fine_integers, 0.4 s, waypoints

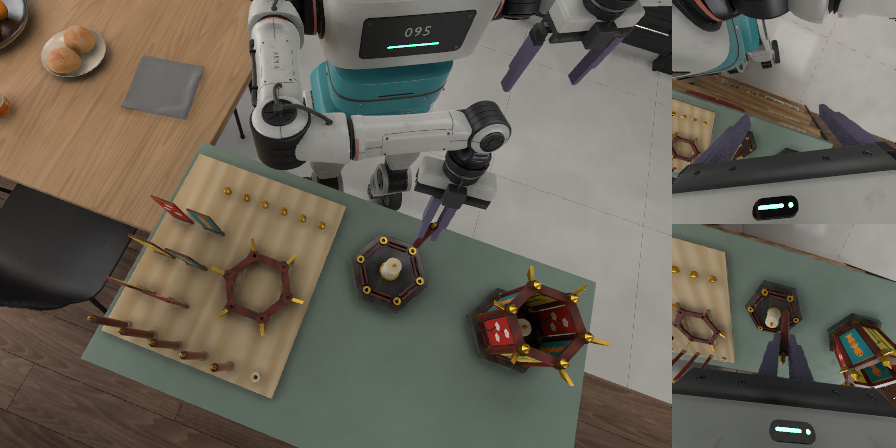R 468 -1 1038, 31 -14 -94, 41 91 0, 15. L 241 237 1183, 0 0 -100, 0 100 0, 128. Base. Camera 674 -260 1772, -32 10 -94, 16 99 5
46775,-71,103759,5794,27400,-1067,1468,24140,23660,118279,-2,31414,12,12800,0,0,0

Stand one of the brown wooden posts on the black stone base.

46208,877,98665,5737,27403,-1057,37,24154,23621,118285,-2,31416,3,12800,-37,-1,4
